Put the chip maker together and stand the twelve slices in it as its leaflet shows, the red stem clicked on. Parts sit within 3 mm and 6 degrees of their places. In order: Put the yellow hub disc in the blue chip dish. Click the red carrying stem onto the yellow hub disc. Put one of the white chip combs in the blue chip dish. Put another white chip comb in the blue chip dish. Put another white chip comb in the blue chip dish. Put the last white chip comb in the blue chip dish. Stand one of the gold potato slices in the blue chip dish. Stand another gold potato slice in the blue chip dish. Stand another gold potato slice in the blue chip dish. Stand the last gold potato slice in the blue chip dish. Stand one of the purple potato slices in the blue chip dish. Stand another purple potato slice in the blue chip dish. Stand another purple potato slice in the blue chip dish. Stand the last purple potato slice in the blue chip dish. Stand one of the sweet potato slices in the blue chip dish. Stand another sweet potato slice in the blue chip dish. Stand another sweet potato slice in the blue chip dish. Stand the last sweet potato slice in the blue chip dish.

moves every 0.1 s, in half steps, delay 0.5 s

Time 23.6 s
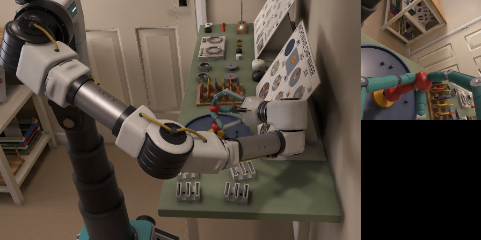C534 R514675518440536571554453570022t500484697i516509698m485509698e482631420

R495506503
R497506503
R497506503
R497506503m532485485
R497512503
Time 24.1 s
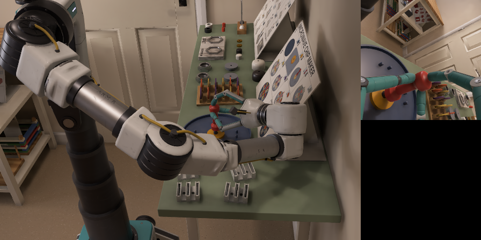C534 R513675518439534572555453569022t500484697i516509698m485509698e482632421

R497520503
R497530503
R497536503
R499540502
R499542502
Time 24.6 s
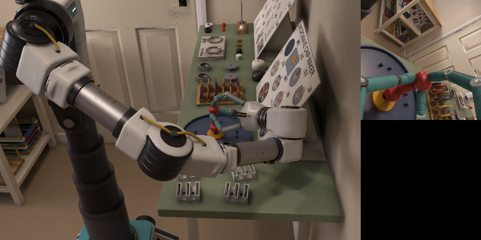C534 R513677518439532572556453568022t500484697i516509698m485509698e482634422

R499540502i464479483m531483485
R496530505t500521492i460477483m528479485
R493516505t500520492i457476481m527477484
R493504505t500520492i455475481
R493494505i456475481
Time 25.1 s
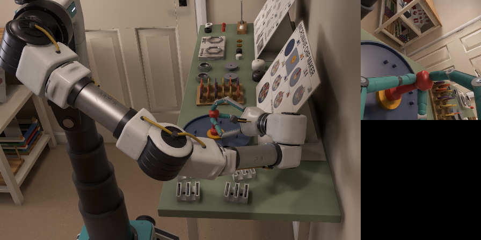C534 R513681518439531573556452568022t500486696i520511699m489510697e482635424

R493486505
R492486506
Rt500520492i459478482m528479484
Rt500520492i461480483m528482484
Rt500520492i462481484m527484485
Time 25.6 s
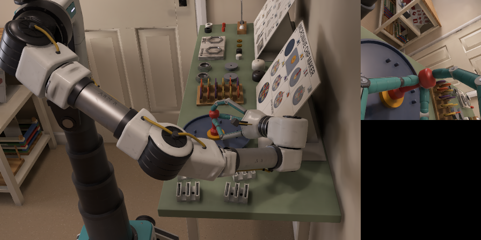C534 R514682518438530573557453568021t500490695i524513699m492511697e482636425

R499492502500500500500i463482485m527484486
hold
hold
hold
Rt500516494i472486490m521488490
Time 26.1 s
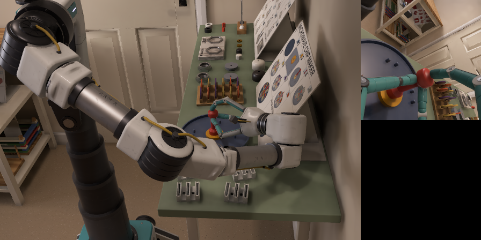C534 R513681519438532572556453568020t500487696i522510699m491508697e482636424

Rt500506498i490495497m507496497
Rt500499500i500501500m500501500
Ri501501500m499501500
Rt500500499i502502500m499501500
R496498502t500500499m499501500
Rt500495500i505503500m494504500
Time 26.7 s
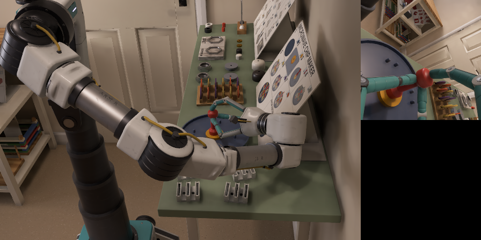C534 R513681519438531572556453568020t500486696i521510699m490508697e482635424

Rt500489502i505504500m487507501
Rt500486503i502503500
Rt500493502m493503501
R500498500
R510488488
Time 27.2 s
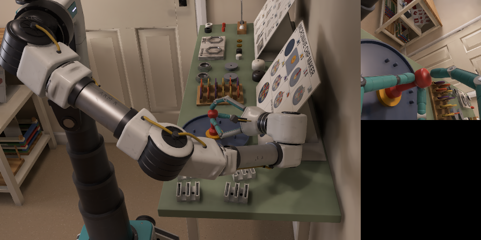C534 R513681518438531572556453568027t500482696i524511699m487509698e482635423

R521476476
R523466467498498493500
R516464463495496485500t500496500i502502500m496501500
R497470458491494474500t500491500i507505500m491504500
R479482450489492464500t500489500i509506500m490505500
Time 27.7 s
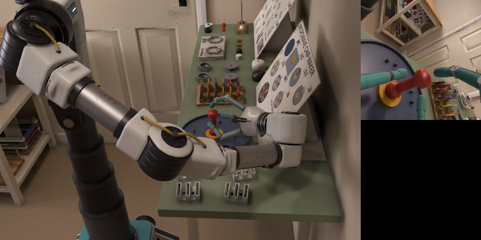C534 R513681518438531572556453568048t500469699i527515699m474516699e482635423

R466494442486490459500
R461500438484486454500
R458502438483484456500
R458504438483484456500e460448426
R457506437481482457500
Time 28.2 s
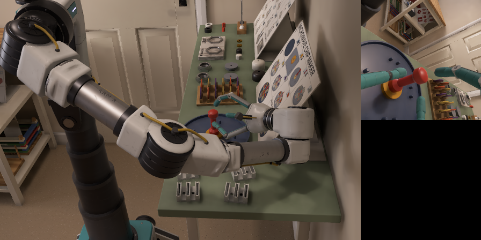C534 R517676512439537571552451570057t500465699i530517699m470517699e482630420

R457506437481480457500
R456506438480480459500
R457506439480478459500
R456506438479478460500
R456506438479476460500
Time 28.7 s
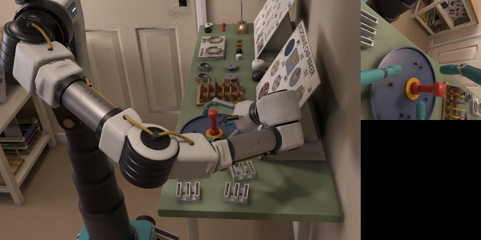C534 R510678499448560561530447579071t500458699i536521699m464521699e475621404

R456506438477476462500
R456508441476474464500
R456508441475474465500
R456508441473474467500
R456510441473474467500
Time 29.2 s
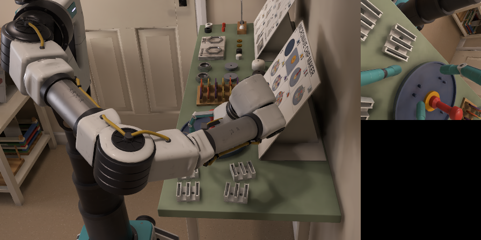C534 R503681485462580546504452588071t500458699i536521699m464521699e466612392

R456510441472472468500
R459516446471472470500
R463520455471474472500
R472522468476478476500
R480522480479482482500
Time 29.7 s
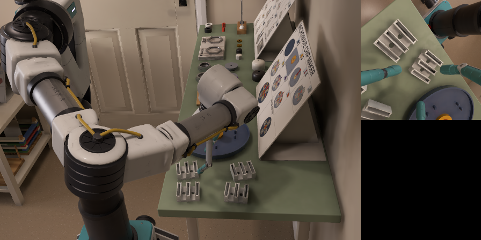C534 R496684472478594527479469593071t500458699i536521699m464521699e457606384

R489514491486488488500
R494508498
hold
hold
hold
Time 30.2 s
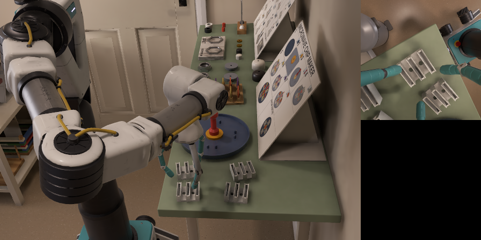C534 R490688460495600506458492590071t500458699i536521699m464521699e450602379

R499512502
R499528502
R499538502499502502500
R497540503
R497534503e502506501
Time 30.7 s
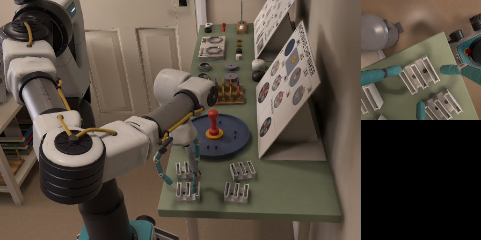C534 R489690458500600500453500588071t500458699i536521699m464521699e450603379

R497526503498500499500
R499516502
hold
hold
Rt500502500i498499500m502499500
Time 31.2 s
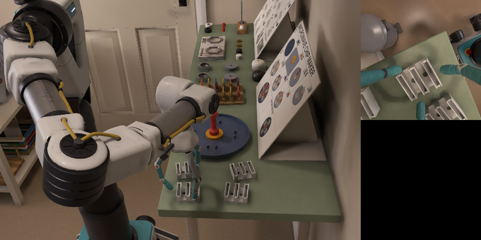C534 R489696458500600500454500589071t500458699i536521699m464521699e451605380

Rt500508500i493496500m507496500
Rt500512500i490494500m510494500
Rt500501500i498499500m502499500
Rt500505500i492496499m508496499
Ri497498500m503498500
Rt500504500i496498500m504498500
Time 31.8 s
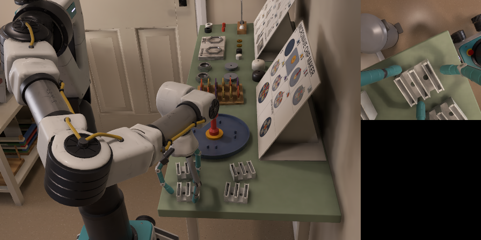C534 R489699458500600500454500589071t500458699i536521699m464521699e451605380

Rt500505499i491495498m507496498
R497494503t500506498i490494497m509496497
R497472503t500508498i488492497m510496498
R498446506500496500500i488493497
R500426518500484500500m509498499
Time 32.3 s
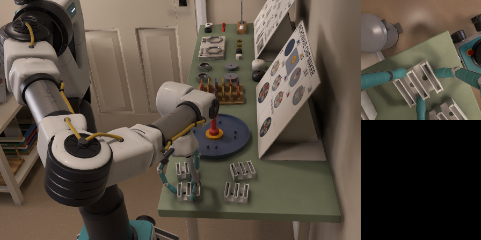C534 R489699458500600500454500589049t500468699i527516699m474515699e451605380

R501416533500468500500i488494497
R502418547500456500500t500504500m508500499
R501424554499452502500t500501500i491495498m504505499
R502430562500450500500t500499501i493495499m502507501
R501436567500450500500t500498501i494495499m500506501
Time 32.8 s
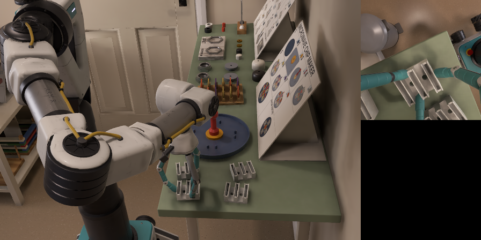C534 R489696458500600500453500588044t500472698i527515699m476512698e451604380

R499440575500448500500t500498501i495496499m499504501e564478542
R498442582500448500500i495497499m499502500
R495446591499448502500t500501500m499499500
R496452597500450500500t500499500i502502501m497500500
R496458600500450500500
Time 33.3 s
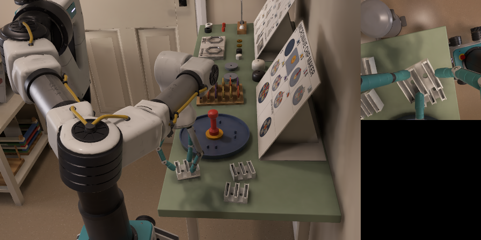C534 R489681466500600500432500573043t500473698i527516700m478511698e459600384

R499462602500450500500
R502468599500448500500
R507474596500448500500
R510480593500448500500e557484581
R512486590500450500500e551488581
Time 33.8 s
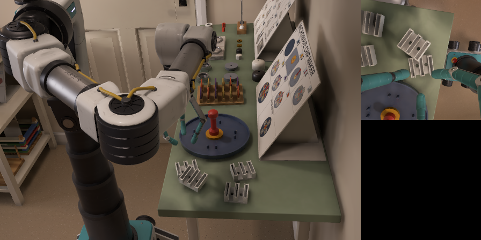C534 R489670481500600500411500545042t500472699i524514699m476513699e474596395

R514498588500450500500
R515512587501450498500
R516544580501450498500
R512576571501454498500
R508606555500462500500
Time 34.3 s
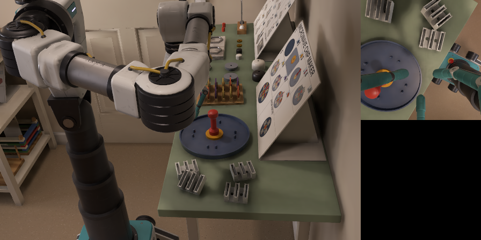C534 R490664500500600500401500512046t500471699i525515700m475514699e489594413

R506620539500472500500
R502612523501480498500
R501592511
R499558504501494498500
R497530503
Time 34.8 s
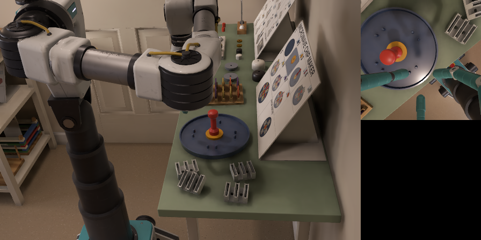C534 R493669517500600500403500478046t500471699i525515700m475514699e497596429

hold
hold
R499500502
hold
R499496502
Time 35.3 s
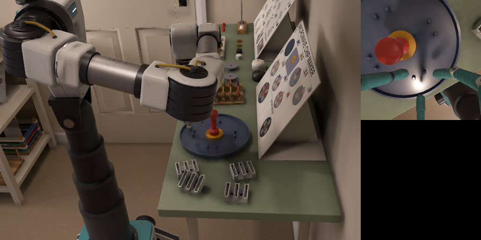C534 R494689521500600500407500464046t500471699i525515700m475514699e497607433

R499478502
R497452503t500497500i503501500m497502500
R499422502501500498500t500492500i508504500m493504500
R495400496t500488500i511506500m489506500
R492396469505498497500e488438450
R485408437510496495500e465448409
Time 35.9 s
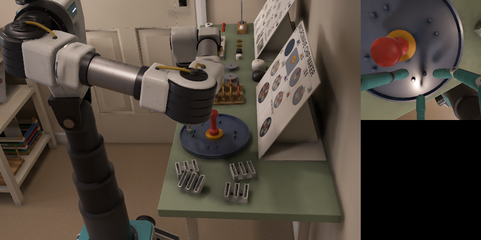C534 R494690521500600500407500464046t500471699i525515700m475514699e497608433

R480440404512494492500e438466367
R476470381516492490500e407488344
R473498369518490489500e378502326
R476512366518490489500
R479524365518490489500
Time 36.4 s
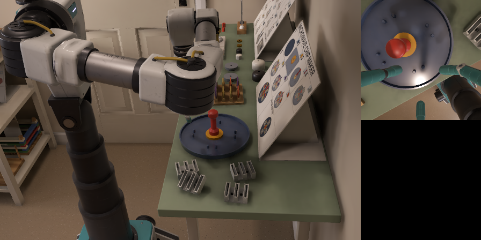C534 R494675519501600502407502464070t500458699i536521700m464520699e498601431

R482532368516492487500
R487542370517492486500
R491548373517492486500
R495554377517492486500
R494554384516492487500
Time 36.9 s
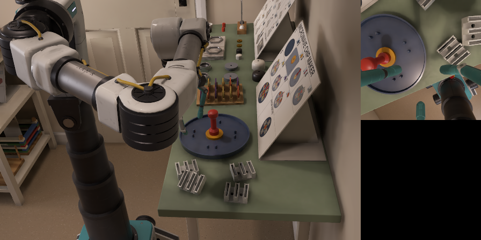C534 R491671496508599514410513459071t500458699i536521700m463521699e480597401

R497554405513494488500
R498548432509494489500
R499534462
R499518483
R498506496501500498500
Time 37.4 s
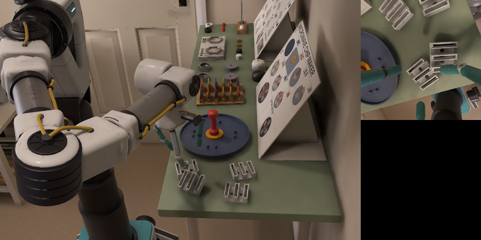C534 R490680471515595527414526457071t500458699i536521700m463521699e443599376

hold
hold
hold
hold
hold
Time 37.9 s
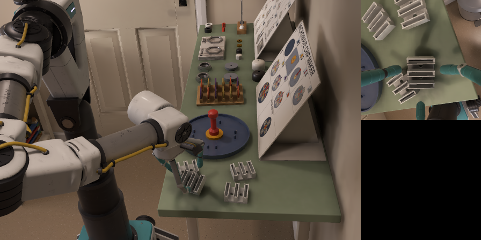C534 R490687460519593532417533455071t500458699i536521700m463521699e423597370

R499498504
R498498506
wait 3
R499506504503498500500
R501516508505498497500
R504530514
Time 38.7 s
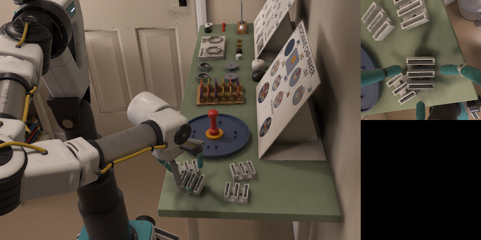C534 R490687460519593533417533456071t500458699i536521700m463521699e422597370

R506540518
R506542518
R507534517
R502522513
R499510507500500500500
hold
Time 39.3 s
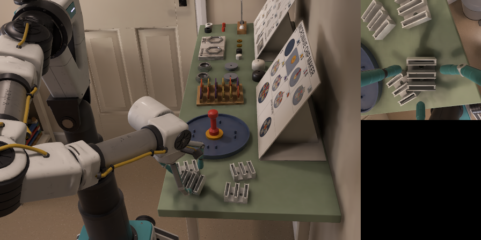C534 R490690462520592535417535456071t500458699i536521700m463521699e422598370

Rt500503500i497499500m502499500
Rt500508500i493496500m507496500
Rt500512500i490494500m510494500
Rt500502500i497498500m503499500
Rt500507499i491495498m508496499
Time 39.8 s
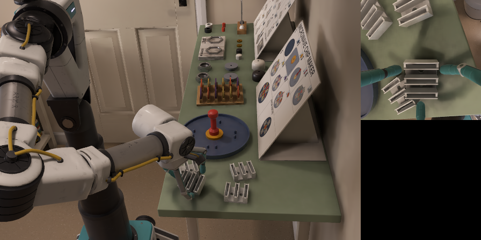C534 R491696464520591535417535456071t500458699i536521700m463521699e426601371

Rt500503500i497498500m503498500
Rt500504499i496498499m504498499
Rt500506499i492496498m509495498
R499494502t500506498i490495497m510494497
R497476500t500507499i490496498m512493498
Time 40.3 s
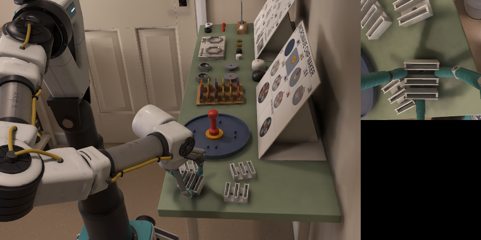C534 R491696464520591535417535456054t500466699i528516700m471517699e427601371

R495460496500502500500t500506499m513492497
R494460498i491500499m511494498
Rt500503500i493502499m509495498
Rt500501500i495503500m507496499
Rt500499500i497503500m506497499
